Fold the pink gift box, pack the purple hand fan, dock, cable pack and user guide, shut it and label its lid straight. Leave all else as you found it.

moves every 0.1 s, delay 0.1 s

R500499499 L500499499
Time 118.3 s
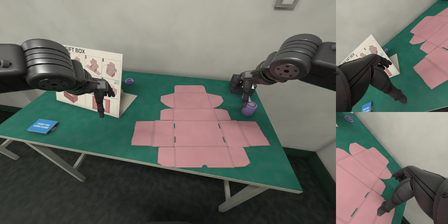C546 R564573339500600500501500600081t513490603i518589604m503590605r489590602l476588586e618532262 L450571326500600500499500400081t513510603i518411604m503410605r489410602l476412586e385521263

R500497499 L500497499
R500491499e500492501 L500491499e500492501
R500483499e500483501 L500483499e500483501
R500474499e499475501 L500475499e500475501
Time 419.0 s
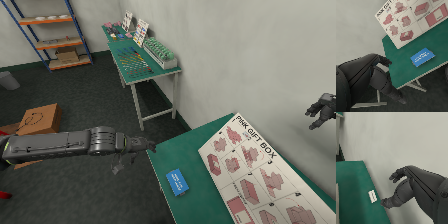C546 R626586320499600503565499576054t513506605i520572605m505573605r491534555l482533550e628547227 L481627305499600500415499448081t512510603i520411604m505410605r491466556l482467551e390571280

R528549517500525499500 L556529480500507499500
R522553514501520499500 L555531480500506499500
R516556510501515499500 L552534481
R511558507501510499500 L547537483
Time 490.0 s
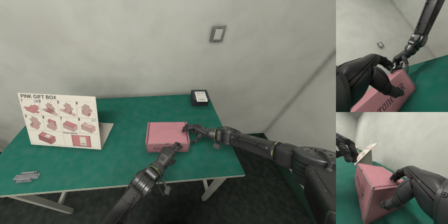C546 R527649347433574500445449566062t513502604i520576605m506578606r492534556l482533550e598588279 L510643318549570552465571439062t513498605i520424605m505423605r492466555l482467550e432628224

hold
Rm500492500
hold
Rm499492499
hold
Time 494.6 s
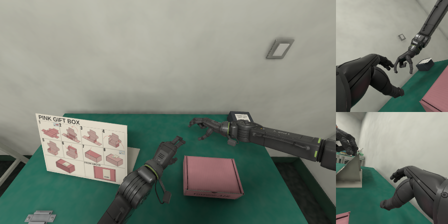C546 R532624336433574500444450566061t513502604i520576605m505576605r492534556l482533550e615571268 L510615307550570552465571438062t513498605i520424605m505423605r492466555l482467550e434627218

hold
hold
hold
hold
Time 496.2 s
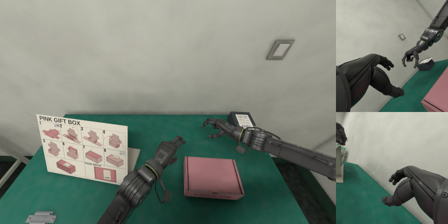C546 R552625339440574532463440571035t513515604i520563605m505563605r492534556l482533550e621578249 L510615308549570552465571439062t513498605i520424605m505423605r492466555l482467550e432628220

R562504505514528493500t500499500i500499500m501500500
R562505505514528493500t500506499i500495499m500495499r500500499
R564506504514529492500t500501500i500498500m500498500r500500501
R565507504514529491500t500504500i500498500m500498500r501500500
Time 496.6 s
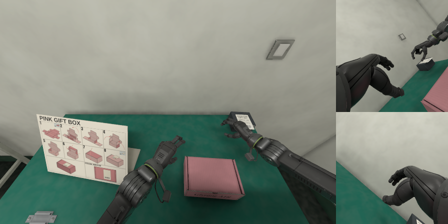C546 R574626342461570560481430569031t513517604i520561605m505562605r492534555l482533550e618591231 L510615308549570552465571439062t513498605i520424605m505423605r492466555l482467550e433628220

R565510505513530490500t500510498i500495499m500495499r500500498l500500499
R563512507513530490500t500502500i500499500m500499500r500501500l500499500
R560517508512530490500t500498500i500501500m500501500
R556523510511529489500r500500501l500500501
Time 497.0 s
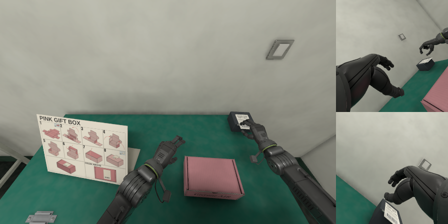C546 R598629345492561579495421561023t513523603i520559605m505559605r492534555l482533549e602610224 L510615308549570552465571439062t513498605i520424605m505423605r492466555l482467550e433628220

R542536513511529489500t500496501
R525544514510527489500
R508536511506520492500
hold
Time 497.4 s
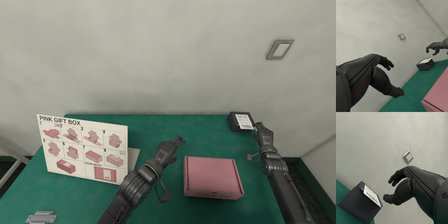C546 R613641349526550583503414551031t513517605i520561605m505561605r492534555l482533550e581624233 L510615308549570552465571439062t513498605i520424605m505423605r492466555l482467550e433628220

R498505501
hold
hold
hold
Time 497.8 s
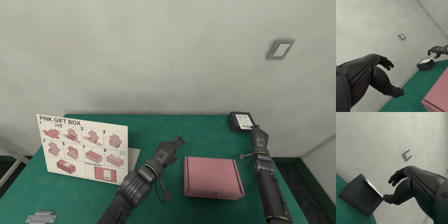C546 R614644350532548581504413550031t513517605i520561605m505561605r492534555l482533550e578625234 L510615308549570552465571439062t513498605i520424605m505423605r492466555l482467550e433628220

hold
R498499500
R499499501
hold
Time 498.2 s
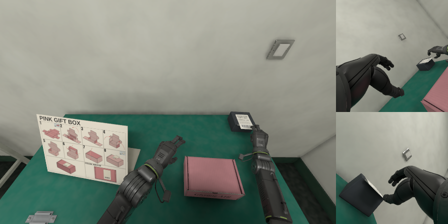C546 R613644350532548581504414550031t513517605i520561605m505561605r492534555l482533550e578625234 L510615308549570552465571439062t513498605i520424605m505423605r492466555l482467550e433628220

hold
R499499499
hold
hold
R499508504501500500500
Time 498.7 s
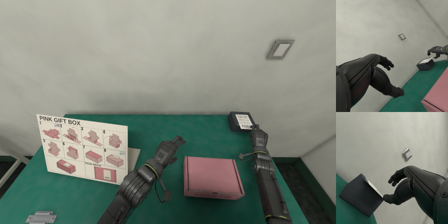C546 R613644350532548581504414550031t513517605i520561605m505561605r492534555l482533550e578625234 L510615308549570552465571439062t513498605i520424605m505423605r492466555l482467550e433628220

R500517510
R501518517
R501513519
R501505519
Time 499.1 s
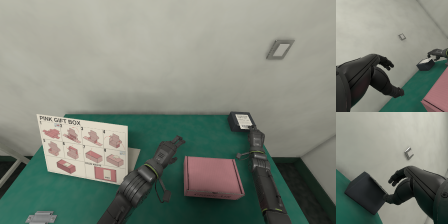C546 R614649356532548582504413549031t513517605i520561605m505561605r492534555l482533550e578624242 L510615308549570552465571439062t513498605i520424605m505423605r492466555l482467550e433628220

R500501518
R500499514
R499499510
R499499505
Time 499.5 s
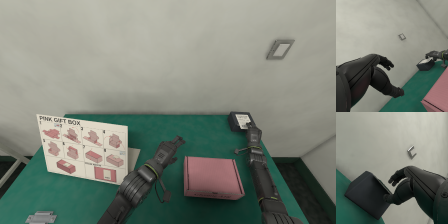C546 R614650361532548582504413549031t513517605i520561605m505561605r492534555l482533550e579622249 L510615308549570552465571439062t513498605i520424605m505423605r492466555l482467550e433628220

hold
hold
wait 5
Rt500506500i500496500m500496500
hold
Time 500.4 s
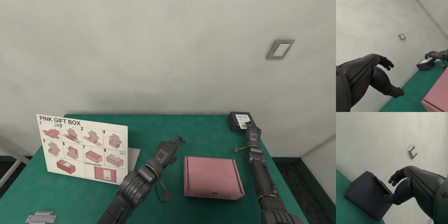C546 R614650362532548582504413549030t513518605i520560605m505561605r492534555l482533550e579622249 L510615308549570552465571439062t513498605i520424605m505423605r492466555l482467550e433628220

Rt500506500i500496500m500496500
Rt500505500i500496500m500496500
Rt500504500i500496500m500496500
Rt500505500i500496500m500496500
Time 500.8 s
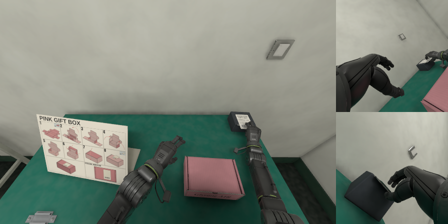C546 R614650362532548582504413549017t513525605i520555605m505555605r492534555l482533550e579622249 L510615308549570552465571439062t513498605i520424605m505423605r492466555l482467550e433628220

Rt500505500i500496500m500496500
Rt500505500i500496500m500496500
Rt500505500i500496500m500496500
Rt500505500i500496500m500495500
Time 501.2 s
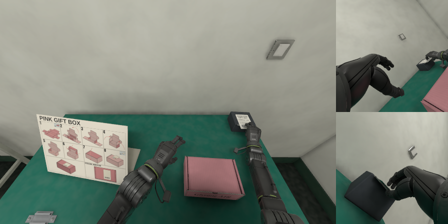C546 R614650362532548582504413549007t513531605i520550605m505551605r492534555l482533550e579622249 L510615308549570552465571439062t513498605i520424605m505423605r492466555l482467550e433628220

Rt499505500i500496500m500495500
Rt499505500i500495500m500495500
Ri500495500m500495500
Rt500503499i500499500m500499500
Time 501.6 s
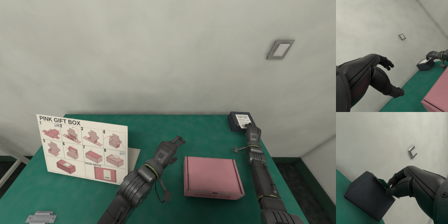C546 R614650362532548582504413549000t512534605i520547606m505546606r492534555l482533550e579622249 L510615308549570552465571439062t513498605i520424605m505423605r492466555l482467550e433628220

Rt501510496i499496498m500497498r500500499l501500499
R500500499t502518492i498493496m500494496r500500497l501500498
Rt503521491i498490496m499491495
Rt502518492i498490496l501500498
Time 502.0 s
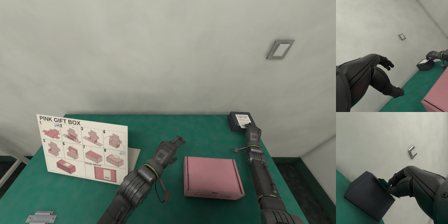C546 R614650362532548582504413549000t513537604i520547605m506546605r492534553l483533549e579622249 L510615308549570552465571439062t513498605i520424605m505423605r492466555l482467550e433628220

R499496498m499490495r500500498l500500498
R499491498r500500498
R499483496r500500498l500500498
R499475494i497490496r500500498l500500498
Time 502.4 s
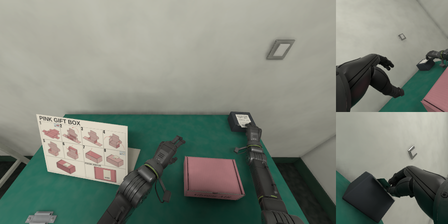C546 R614648361532548582504413550000t513538604i521546605m506546605r492534551l482533547e579622247 L510615308549570552465571438062t513498605i520424605m505423605r492466555l482467550e433628219

R498466492
R499457493r500500498l500501498
R499452494
R499450494
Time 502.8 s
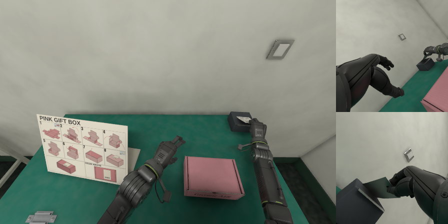C546 R614634360532548581504413550000t513538604i519546605m506545605r492534549l482534544e579624242 L510615308549570552465571439062t513498605i520424605m505423605r492466555l482467550e433628220

R499452493r500501499l500501499
R498457492
R499467493
R499481496
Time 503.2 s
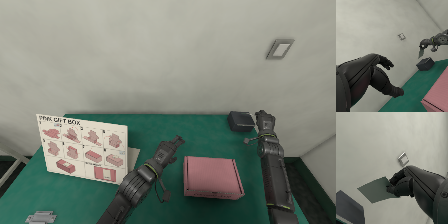C546 R614619357532548581504413550000t513538604i519546605m506545605r492534548l482535543e579624239 L510615308549570552465571439062t513498605i520424605m505423605r492466555l482467550e433628220

Rr499501499l500501499
hold
hold
hold
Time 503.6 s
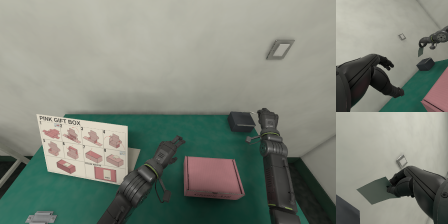C546 R614617357532548582504413550000t513538604i519546605m506545605r491535547l482536543e579624239 L510615308549570552465571439062t513498605i520424605m505423605r492466555l482467550e433628220

B498502497
B490510489
B480521478
B472531467
